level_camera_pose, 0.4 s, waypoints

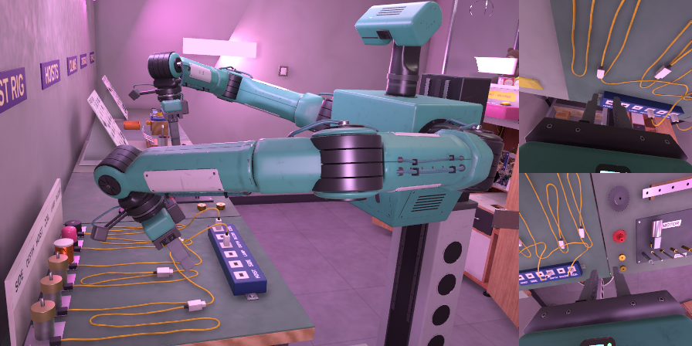R -218 254 1206, 14 99 3, -28 1 96, 28. L -118 382 758, 49 85 21, -37 -2 93, 28. Base. Camera 480, 2 26 96, 100 -6 0
R445564551514599503472501596028 L471596440549585521463498593028 B500500500

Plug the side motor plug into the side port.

L469609434564572526463500593028
